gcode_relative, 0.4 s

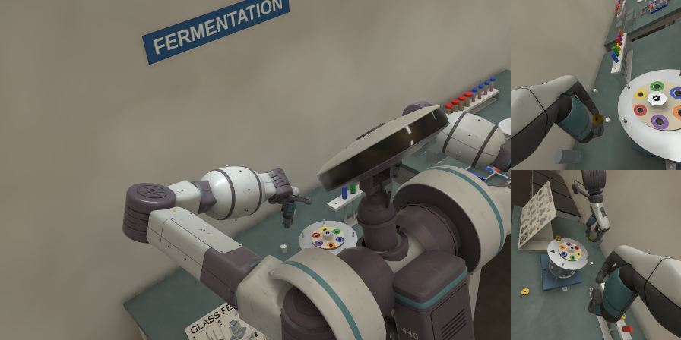R 477 -489 329, 0 0 -100, 67 74 0, 6, tips 24 39 133, 26 77 135, 8 54 93. L 624 -207 245, 10 7 -99, -62 79 -1, 9, tips 22 -37 153, 23 -78 155, 8 -55 79. Base. Camera -489 624 1378, 70 -46 -55, -61 -79 -12

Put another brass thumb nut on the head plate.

T1 G91 G1 X0.0 Y0.0 Z0.0 A0.0 B0.0 C0.0 S5.9
T2 G91 G1 X-38.2 Y-9.8 Z-8.0 A0.2 B-0.1 C1.7 S0.0
